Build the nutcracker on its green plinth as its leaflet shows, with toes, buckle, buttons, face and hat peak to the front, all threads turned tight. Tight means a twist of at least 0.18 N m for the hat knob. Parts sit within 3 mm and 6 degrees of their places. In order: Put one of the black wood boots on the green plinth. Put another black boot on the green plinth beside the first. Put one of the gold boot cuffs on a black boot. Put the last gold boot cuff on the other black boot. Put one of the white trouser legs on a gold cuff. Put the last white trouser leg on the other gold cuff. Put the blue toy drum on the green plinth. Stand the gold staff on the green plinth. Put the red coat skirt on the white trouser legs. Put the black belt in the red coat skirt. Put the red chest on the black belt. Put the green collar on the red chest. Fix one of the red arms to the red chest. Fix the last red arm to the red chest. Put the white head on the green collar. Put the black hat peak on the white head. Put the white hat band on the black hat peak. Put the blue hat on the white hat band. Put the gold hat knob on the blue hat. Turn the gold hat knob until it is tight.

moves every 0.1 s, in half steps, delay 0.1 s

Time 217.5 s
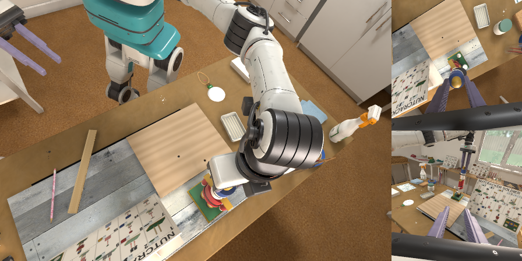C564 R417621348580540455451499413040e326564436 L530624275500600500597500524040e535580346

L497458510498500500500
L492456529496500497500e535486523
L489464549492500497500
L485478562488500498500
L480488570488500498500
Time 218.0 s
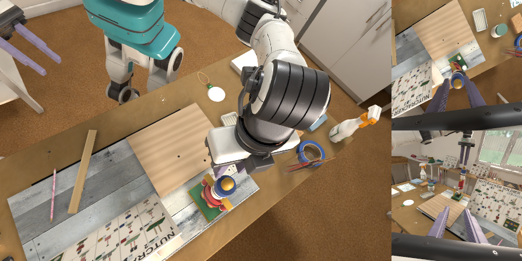C564 R417621348580540455451499413040e326564436 L528614282502600495597499524040e541577350

L476490579486500496520
L475492591484500496500
L474494595484500498500
L475496587486500498500e542516548
L479500574490500499500e529506539
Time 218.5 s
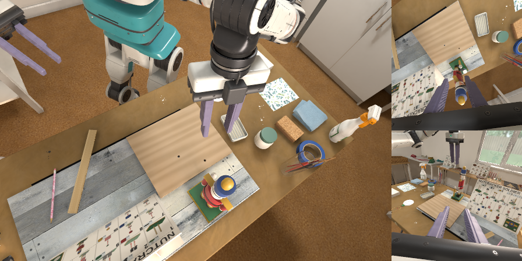C564 R417621348580540455451499413040e326564436 L522611305506598479597499524055e559585365

L484502554496500499500e518500527
L491502535500500500500
L496500516
hold
hold
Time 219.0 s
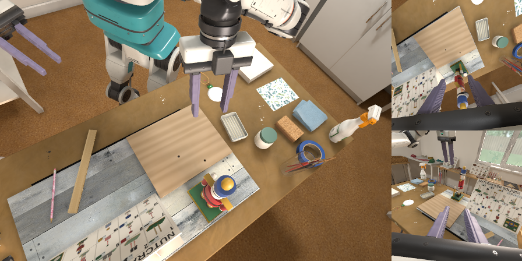C564 R417621348580540455451499413040e326564436 L519611315507597475597499524060e564586372

hold
hold
hold
hold
hold
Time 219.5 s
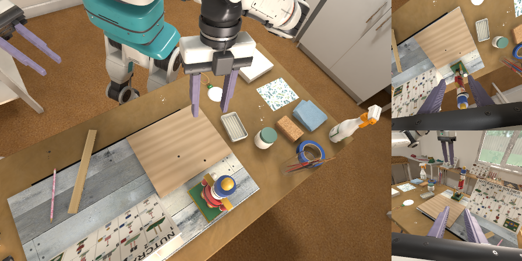C564 R417621348580540455451499413040e326564436 L519611315507597475597499524060e564586371

hold
hold
hold
hold
hold
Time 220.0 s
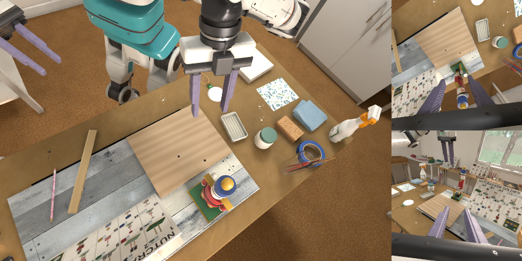C564 R417621348580540455451499413040e326564436 L519611315507597475597499524060e564586371

done
